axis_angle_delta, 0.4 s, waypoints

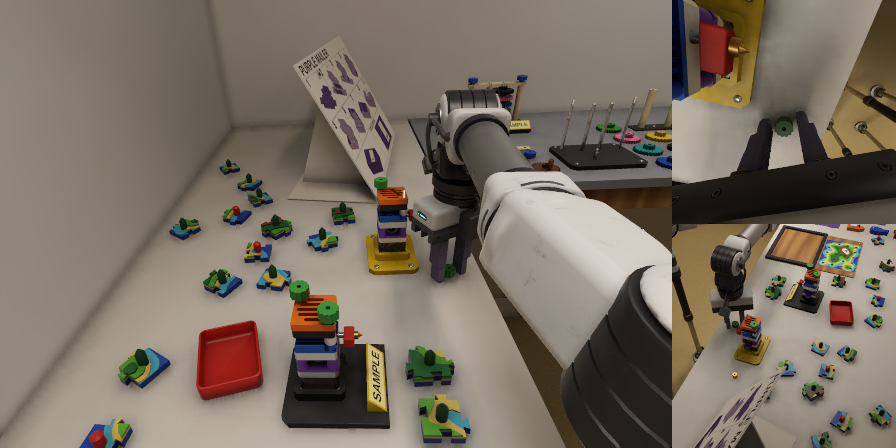R 557 -247 15, 1 -1 -100, -93 -37 0, 29. Base. Camera 740 219 386, -4 -86 -51, -100 8 -5

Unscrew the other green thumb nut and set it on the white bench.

position: 0.0 0.0 1.0; gripper: 3.0
base: 0.0 0.0 0.0
